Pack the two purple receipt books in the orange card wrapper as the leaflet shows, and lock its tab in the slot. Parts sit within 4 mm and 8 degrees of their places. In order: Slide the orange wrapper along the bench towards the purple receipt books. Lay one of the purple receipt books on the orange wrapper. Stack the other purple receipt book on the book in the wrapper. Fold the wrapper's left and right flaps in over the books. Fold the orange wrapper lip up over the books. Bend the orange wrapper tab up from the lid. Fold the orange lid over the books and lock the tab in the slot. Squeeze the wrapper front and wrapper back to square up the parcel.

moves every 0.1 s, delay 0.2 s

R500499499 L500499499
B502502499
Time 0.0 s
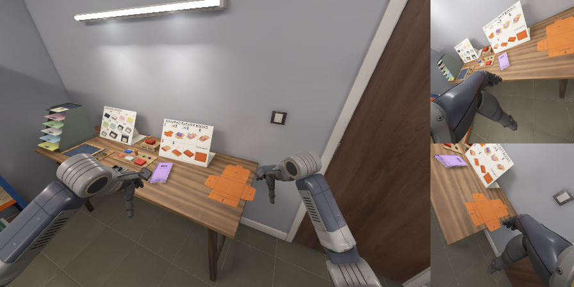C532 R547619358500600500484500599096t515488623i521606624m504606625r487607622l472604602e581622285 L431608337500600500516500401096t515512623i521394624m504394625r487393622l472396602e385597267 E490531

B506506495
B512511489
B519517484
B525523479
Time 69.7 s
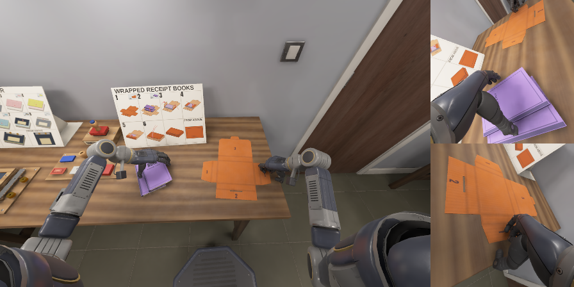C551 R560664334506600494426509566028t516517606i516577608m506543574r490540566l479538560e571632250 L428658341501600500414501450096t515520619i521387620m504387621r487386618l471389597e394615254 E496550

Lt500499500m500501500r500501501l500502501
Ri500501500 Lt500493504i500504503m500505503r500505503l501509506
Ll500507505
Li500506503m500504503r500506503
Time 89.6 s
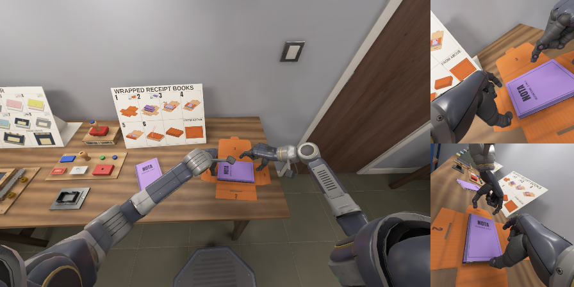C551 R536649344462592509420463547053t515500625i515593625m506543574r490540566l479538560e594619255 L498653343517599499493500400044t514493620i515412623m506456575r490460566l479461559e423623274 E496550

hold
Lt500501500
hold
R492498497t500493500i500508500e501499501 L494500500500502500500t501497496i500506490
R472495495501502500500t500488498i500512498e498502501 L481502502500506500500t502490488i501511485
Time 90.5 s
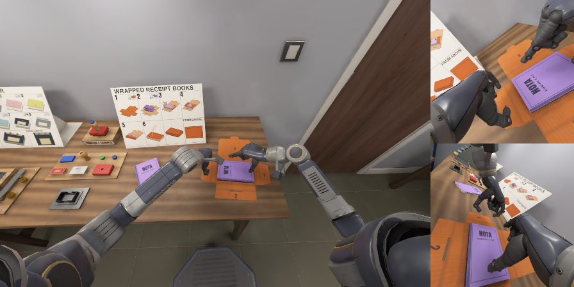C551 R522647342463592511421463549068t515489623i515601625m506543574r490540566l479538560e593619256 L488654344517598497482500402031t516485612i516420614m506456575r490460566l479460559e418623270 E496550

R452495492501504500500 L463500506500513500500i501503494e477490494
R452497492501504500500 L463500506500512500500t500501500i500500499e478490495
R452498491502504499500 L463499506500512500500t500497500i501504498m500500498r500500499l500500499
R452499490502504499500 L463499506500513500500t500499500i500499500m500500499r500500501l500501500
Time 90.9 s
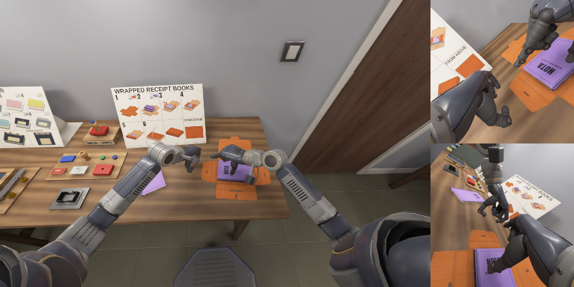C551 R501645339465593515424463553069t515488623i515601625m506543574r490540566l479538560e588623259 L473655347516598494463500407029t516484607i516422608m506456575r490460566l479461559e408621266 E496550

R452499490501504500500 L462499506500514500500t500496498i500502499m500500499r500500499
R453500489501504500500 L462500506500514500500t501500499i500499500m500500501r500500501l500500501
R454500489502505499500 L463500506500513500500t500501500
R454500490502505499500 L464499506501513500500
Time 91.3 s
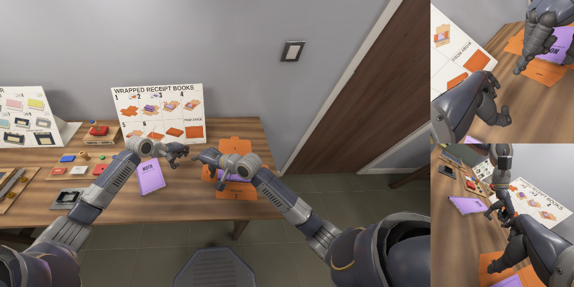C551 R480645336467593518427463557069t515488623i515601625m506543574r490540566l479538560e576628263 L456654350515598491446500416026t516481607i516423608m506456573r490460566l479461559e400616265 E496550

R454500490501504499500 L464499505500513500500t500501500e490485508
R455500490501504500500 L465499505500512501500e491484511
R457499491502504500500 L467499506500512501500e494486512
R460499491502504499500 L469500505500512500500e496487514
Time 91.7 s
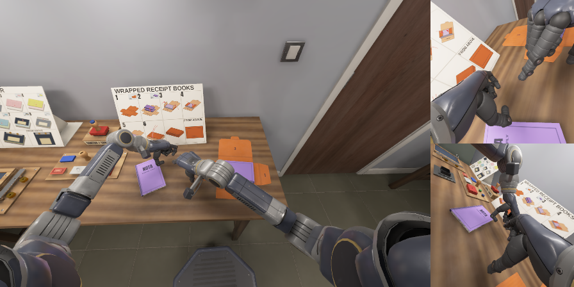C551 R460645332470593521430463561069t515488623i515601625m506543574r490540566l479538560e563630269 L440655353513598488431500428028t516483607i516423608m506456574r490460567l478461560e396611267 E496550

R462500491501503500500 L471500505500511500500
R464501491501503500500 L472502504500510500500
R466503492501503500500 L474504504500509501500
R467505492501503500500 L476506503501509501500
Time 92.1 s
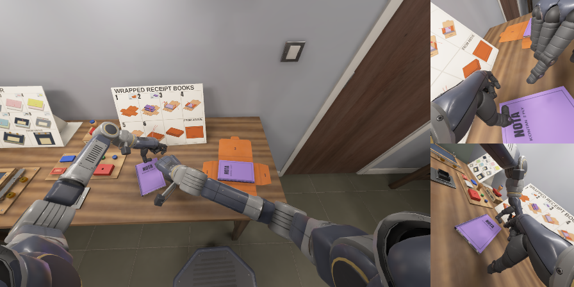C551 R443645328472593524433463564069t515488623i515601625m506543574r490540566l479538560e551627278 L427655355511598486420500440028t516483606i516423608m506456574r490460567l478461560e394605272 E496550

R469508492501503500500 L477507503501509500500
R471509493501502500500e474490509 L477509503500508500500
R477508494501502500500e479491507 L482507503500507501500
R489504496 L492504501
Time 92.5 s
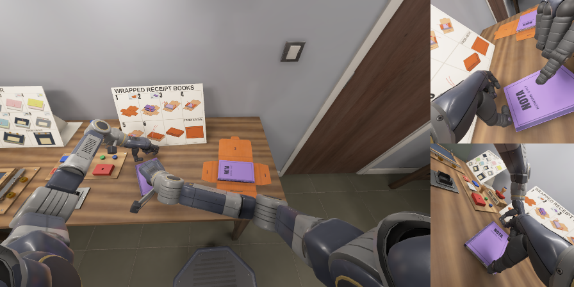C551 R428648325474593526435463567069t515488623i515601625m506543574r490540566l479538560e538624283 L416658357509598485412501452028t516483606i516423608m506456574r490460567l478461560e395600279 E496550

L499500499
L502498498500500500500
hold
L501499499
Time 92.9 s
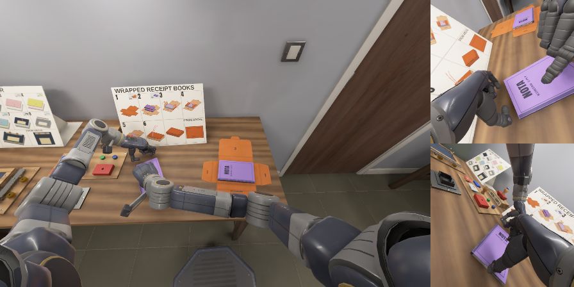C551 R424650324474593527436463567069t515488623i515601625m506543574r490540566l479538560e532622285 L412660358508599485410500456028t516483606i516423608m506456574r490460567l478461560e397597283 E496550

hold
hold
hold
R502499500 L503498499
R503499500
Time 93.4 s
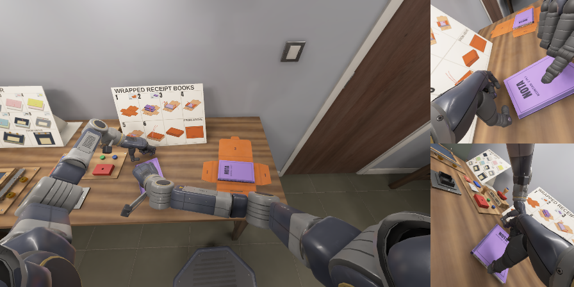C551 R424650324474593527436463567069t515488623i515601625m506543574r490540566l479538560e533622285 L412660358508598485410500456028t516483606i516423608m506456574r490460567l478461560e397597283 E496550

hold
hold
hold
hold
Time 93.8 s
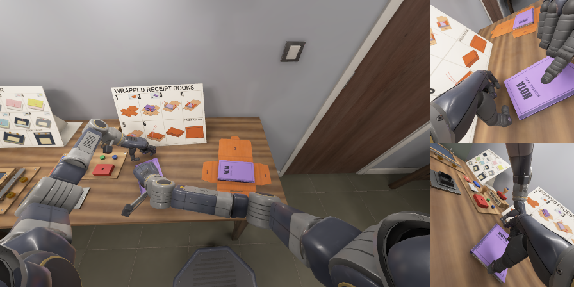C551 R424650325474593527436463567070t515488623i515602625m506543574r490540566l479538560e533622285 L412660358508598485410500456028t516483606i516423608m506456574r490460567l478461560e397597283 E496550

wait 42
R501505498 L501505498
R501510498 L501510497
R501512499 L501511497
R500510500 L501509498
R500506502 L502506497
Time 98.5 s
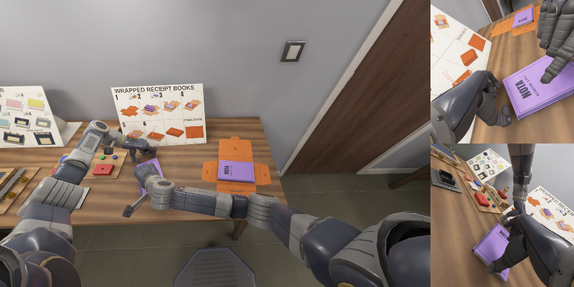C551 R424652324474593527436463567070t515488623i515602625m506543574r490540566l479538560e533622284 L412662358508598485410500456028t516483606i516423608m506456574r490460567l478461560e398598284 E496550

R499502503 L503503495
R499501504 L504501494
R499500503 L504501494
R499500504 L503501494
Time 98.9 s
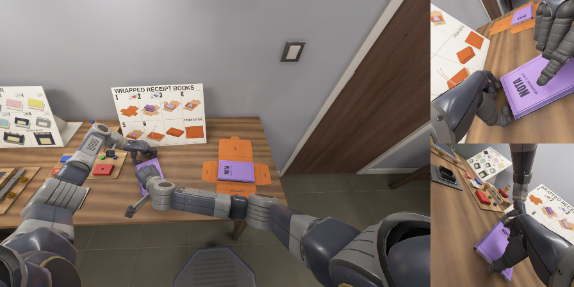C551 R424655325474593527436463567070t515488623i515602625m506543574r490540566l479538560e532622284 L412665357508599485410500456028t516483606i516423608m506456574r490460567l478461560e398599283 E496550

R499500504t500502501 L502501495
L502501496
Rt499505502 L502501496i500501500
Rt499507502
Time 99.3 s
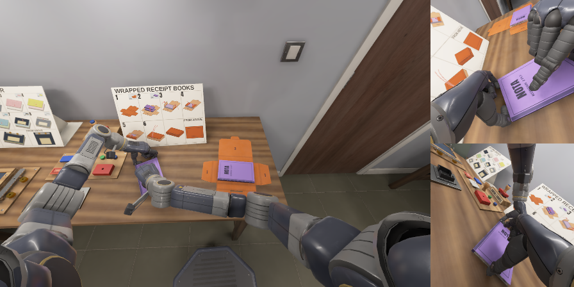C551 R423656327475593527436463568074t516484622i515602625m506543574r490540566l479538560e531621285 L413665356508599485410500456027t515482606i516423607m506456574r490460567l478461560e397600281 E496550

Rt498508502 Lt502501500
Rt498509503
R500499501t498510503 L502501496t503501501
R500498502 L503500495
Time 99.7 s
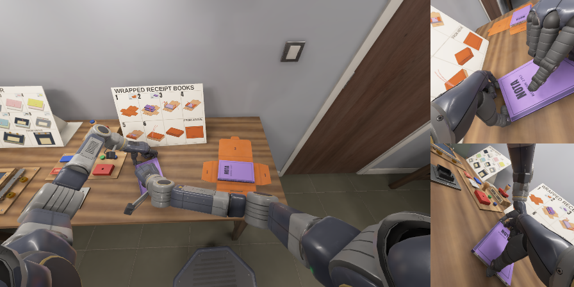C551 R423656327475593527436463568075t516483621i515602625m506543574r490540566l479538560e531621285 L413665356508599485410500456027t515482606i516423608m506456574r490460567l478461560e397600281 E496550

R500495502t498511503 L502497495t503502501
R501491501t498512504 L502493496
R501486501t497514504 L503488496500500500500e494496497
R501485502t497514504 L503486496
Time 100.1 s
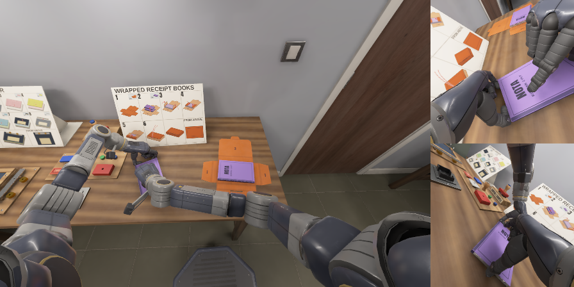C551 R423655327475593526436463568075t517483621i515602625m506543574r490540566l479538560e531621285 L413664355508599485410500456027t515483607i516424608m506456574r490460567l478461560e397601280 E496550

R501489502t496515504 L502491496
Rt496516504
Rt496517504 Lt504500500
Rt495517504
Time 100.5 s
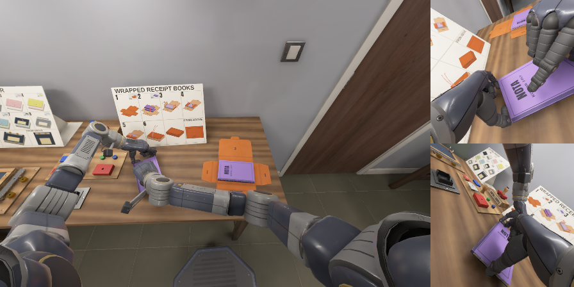C551 R423651327475593526436463568075t517484622i515603625m506543574r490540566l479538560e531621286 L413660355508599485411500455028t515483607i516424608m506456574r490460567l478461560e395599279 E496550

Rt495517504
Rt495517504
Lt504500499
Rt495516504
R501497503 L504499497
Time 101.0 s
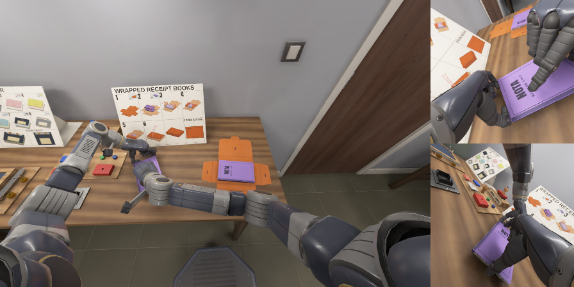C551 R423651326475593526436464568073t516485622i515603625m506543574r490540566l479538560e531621286 L413660355508599485411500455028t515483607i516424608m506456574r490460567l478461560e395599279 E496550

R506495504502499501500t496515504 L507497497500499500500t505500500
R512493504503498502500 L511495496500497500500
R520492504503498503500t497516504 L516495495499495500500
R526493504503498503500t497517504 L520496495499494500500
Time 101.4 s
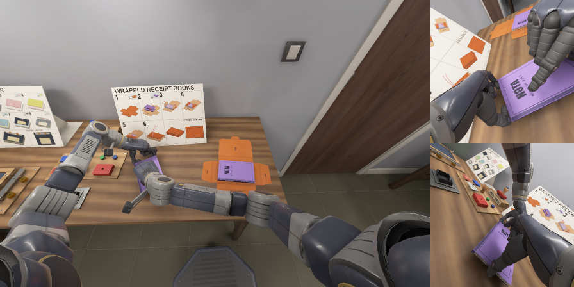C551 R425650327474593527436463567074t514484622i515603625m506543574r490540566l479538560e532621285 L414659355508599485411500454027t515482606i516423608m506456574r490460567l478461560e395599279 E496550

R532493505503497502500t497518504e531510490 L525497495500492500500
R536494506504496502500t498518504e534510487 L528497494500491500500
R540495507503495503500t498517504 L532497493500490500500
R542495507503495503500t499516504 L534498493500489500500t505501499
